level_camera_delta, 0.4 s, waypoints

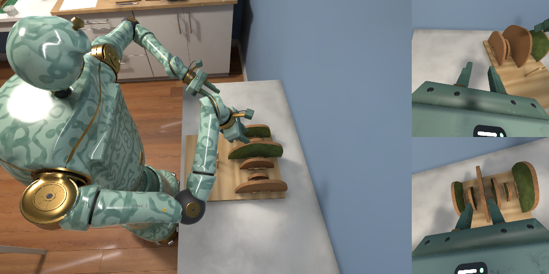R 116 663 408, 57 82 2, 4 0 -100, 36. L 10 701 648, 81 50 -31, -36 0 -93, 36. Base. Camera 855, -4 85 52, 100 4 0

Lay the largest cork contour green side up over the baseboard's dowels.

R529549494500501500500 L500500500
